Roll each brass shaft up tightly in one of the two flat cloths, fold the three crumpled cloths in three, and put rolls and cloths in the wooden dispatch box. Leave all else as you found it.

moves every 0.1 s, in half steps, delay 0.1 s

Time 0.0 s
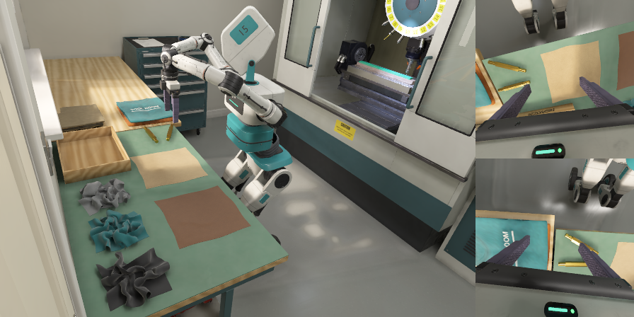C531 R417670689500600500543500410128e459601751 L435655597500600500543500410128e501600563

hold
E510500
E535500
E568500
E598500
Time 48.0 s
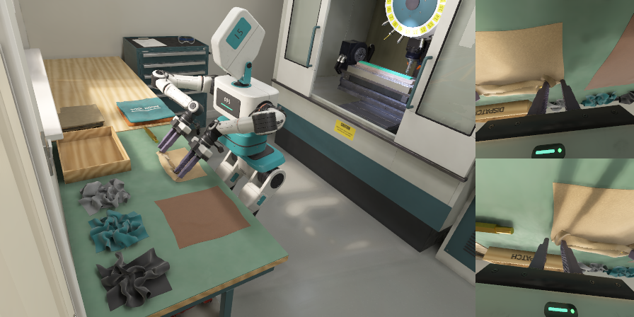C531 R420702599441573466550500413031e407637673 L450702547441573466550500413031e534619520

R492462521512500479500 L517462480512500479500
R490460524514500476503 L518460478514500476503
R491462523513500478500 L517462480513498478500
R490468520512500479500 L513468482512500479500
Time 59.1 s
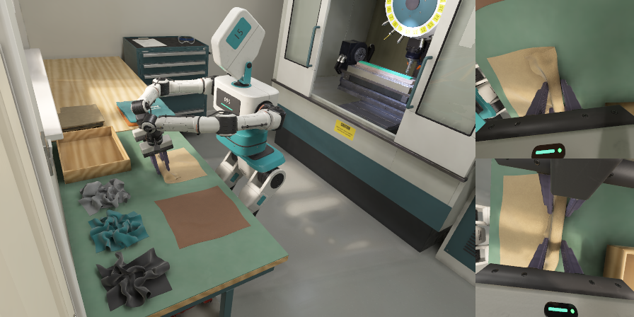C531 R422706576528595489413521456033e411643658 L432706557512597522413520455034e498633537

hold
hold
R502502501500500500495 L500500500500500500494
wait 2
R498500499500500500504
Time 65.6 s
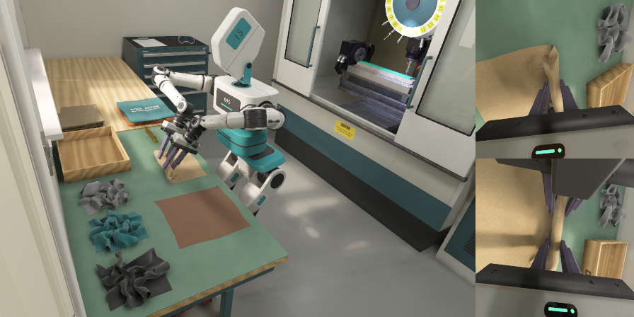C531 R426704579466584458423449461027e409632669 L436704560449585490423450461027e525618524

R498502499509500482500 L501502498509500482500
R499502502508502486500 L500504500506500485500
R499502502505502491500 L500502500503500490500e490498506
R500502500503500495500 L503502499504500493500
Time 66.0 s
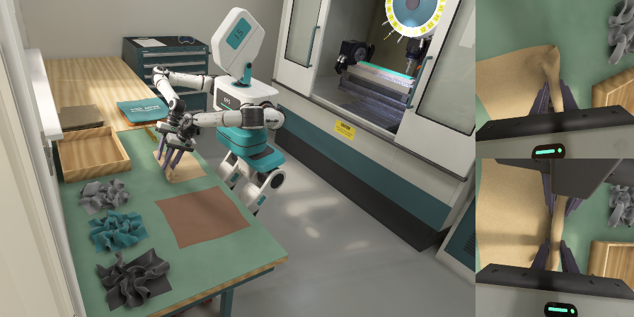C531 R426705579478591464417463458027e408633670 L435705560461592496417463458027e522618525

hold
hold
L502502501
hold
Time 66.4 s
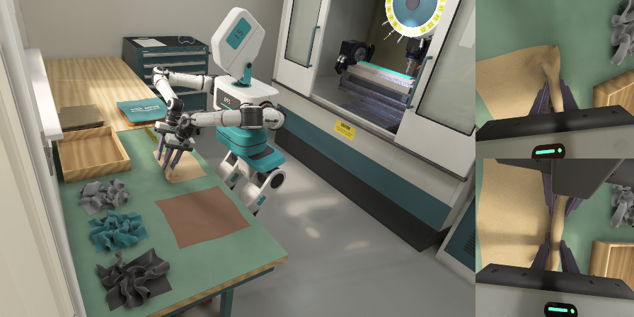C531 R426705579480591464416465457027e408633670 L435705560463593497416465457027e521618525

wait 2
R499502502501500498505 L502502501501500498505
hold
R500502500500500500510 L500504500501500498510
R500500500 L500502500
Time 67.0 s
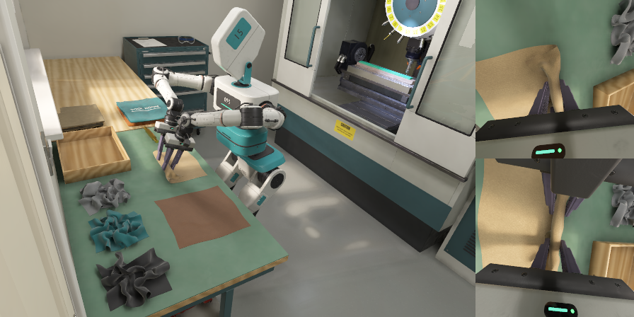C531 R426705579481591464416466457027e408633671 L435705560463593497416466457027e521618525

R502498501503500499497 L498498499
L500496500501500498497
R501496498501500498503 L500494500
R501492498500500496500 L498490499501500498500
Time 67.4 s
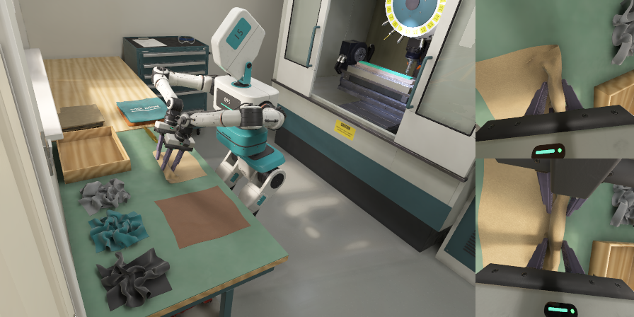C531 R426705579481592465416466457037e408633670 L436705560464593498416467457037e521618525

R500488500502500497509 L500488500502500497507
R500482500502500497500 L500482500501500494500
R500478500503500495506 L500476500501500494516
R500472500504500493500 L500472500503500495500
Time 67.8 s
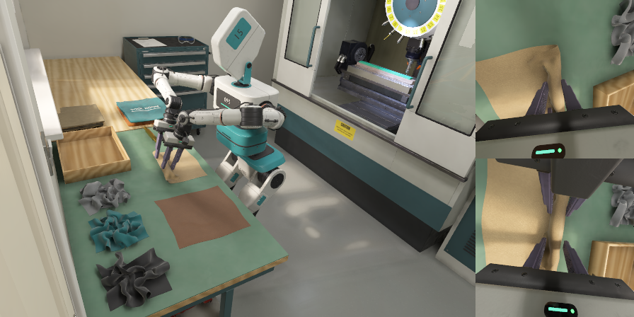C531 R426702579484593466415469456045e408632671 L436702560467594499415470457034e521617526

R502470501502500492500 L502472501503498495509
R497472512503500490500 L497474501503490499500e499482509
R492476525503498488500 L495482501501480503500
R491484534500496488500 L495486501501472505500
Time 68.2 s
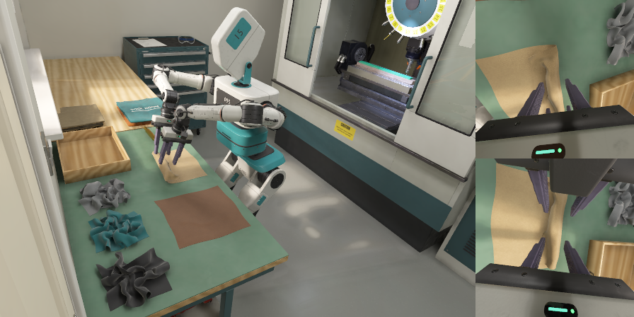C531 R426696580489594469414476456049e408630672 L435696560470595500416473453055e521615527

R489490538499496490500 L496490500503470507504
R489492538499498490500 L496492500504470509500
R489492538498498492500 L495494501504468509500
R489492538498498492500 L493496500503468511500
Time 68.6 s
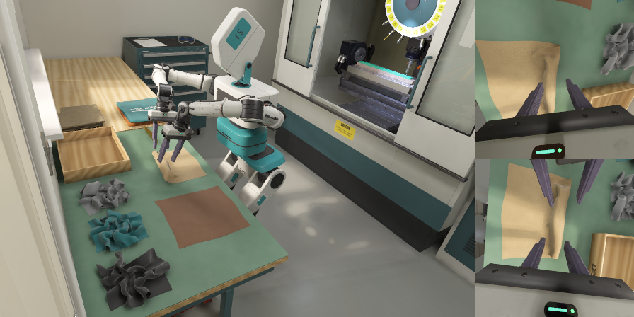C531 R423693588498595468413483454049e407631682 L434694560465594494430470435059e521612528

R489494538498498492500e499502548 L493496500503470511503e497482512
R489496538498498492500 L495496501506470510500
R488496535498498492500 L495496501504470512500
R489498533498498492500 L495498501504470512500
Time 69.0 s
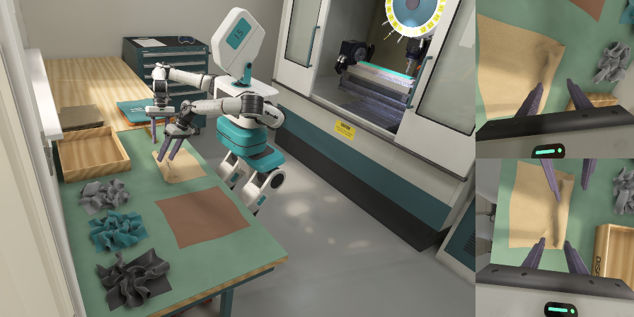C531 R421691596504594466413487453049e406633694 L433692560460591488450467420062e521608530

R489498533497498493500 L492498502506470513504
R491498534497498493500 L493498503506470513500
R490498532497498493500 L495500501508470514500
R492500530496498491500 L492502502507472516500e492494509
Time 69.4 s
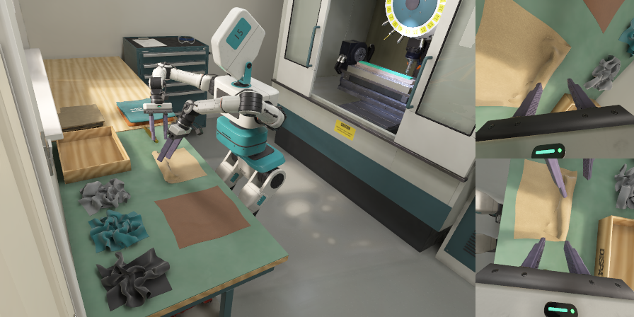C531 R419691604510593464413491452049e407635703 L431692561454587481474467409066e519607532

R493500528496500491500 L492502502507472516504
R493500528497500493500 L491502504507472516500
R494500526497498493500 L491504504509474517503
R494500526497498493500 L490504506509474520500
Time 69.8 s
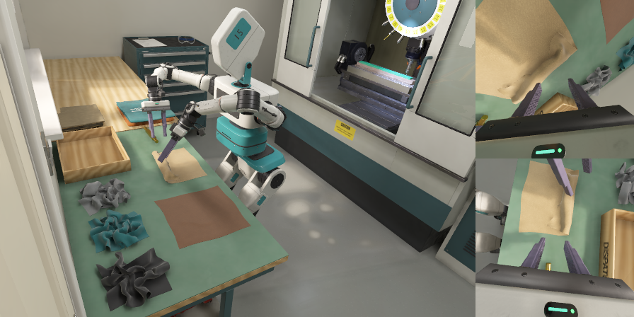C531 R417691611516591461413494451049e409638712 L429692561449582475499470405070e517607534

R494500526497500493500 L490506508509474520500
R493500524497500493500 L491508507510474518500
R494500522495498492500 L490508506510474518504e479510508
R494500522494498494500 L489510507509476520500
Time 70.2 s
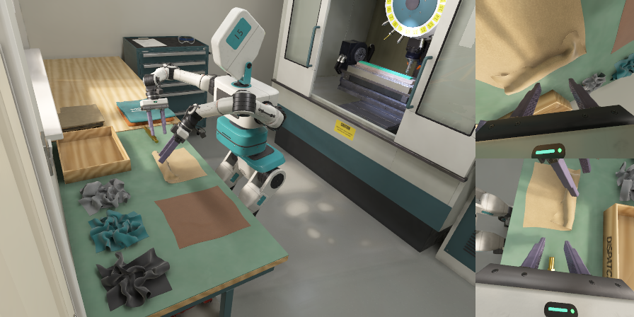C531 R415691616521588458413497451049e411640718 L427694562443576470522479405073e513609534

R494500522496500495500 L489510507509478520500
R496500519496500495500 L490510506509480520500
R497502517496500495500 L491508504509482517503
R498502511 L494506506506488510500
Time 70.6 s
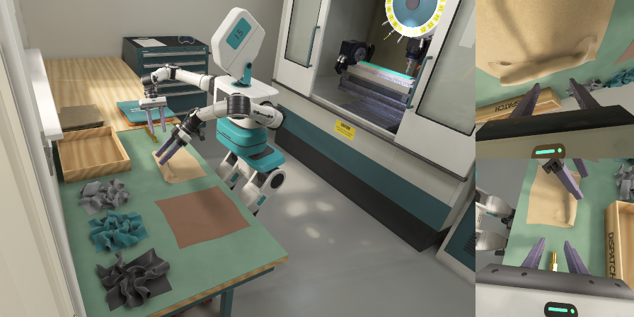C531 R414691621525586455413499450049e414642724 L425696564437570465541490409077e508613536

R499500506499500497500 L496504502503492507500
hold
hold
hold
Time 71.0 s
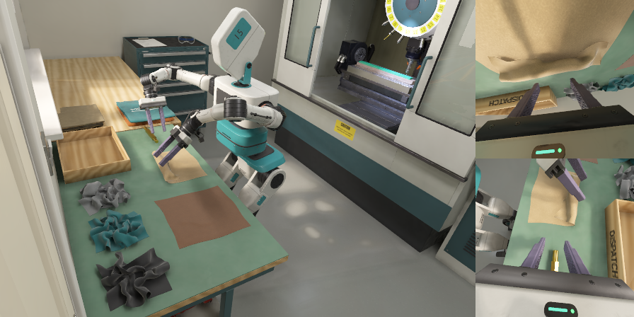C531 R414691623527585454413500450049e415643726 L424697564436567463547496412080e506616536

L498502499
L494506499501500503500
L489512498
L484516495501500505500
L481520496503500507500
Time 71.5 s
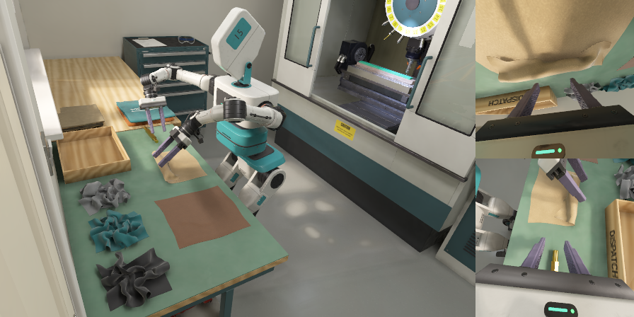C531 R414691623527585454413500450049e415643726 L422698564435566463547497412080e505617536

L483522497501500505500e490516501
L488520500501502503500
L496514502
L506510501
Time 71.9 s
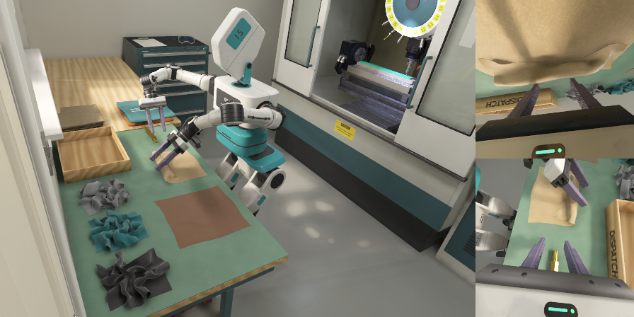C531 R414691623527585454413500450049e415643726 L419703564432564464547500412080e504621536

L507508504
L510506506
L514502508
L515496506
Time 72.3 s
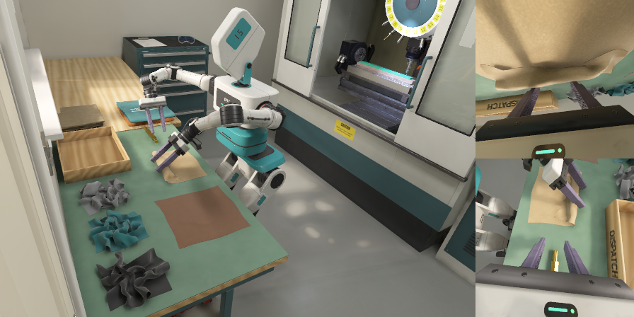C531 R414691623527585454413500450049e415643726 L420705564432564464547500412080e503623536

L516492508
L518492509
L517494510
L517494510e500490504
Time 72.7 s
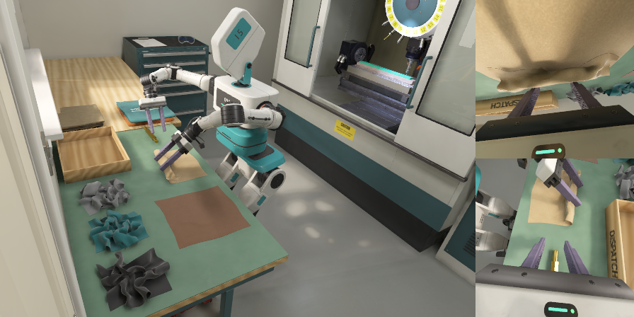C531 R414691623527585454413500450049e415643726 L424703566432564464546500411080e504622535

L517494510e500488504
L515494509
L516494508
L516494508
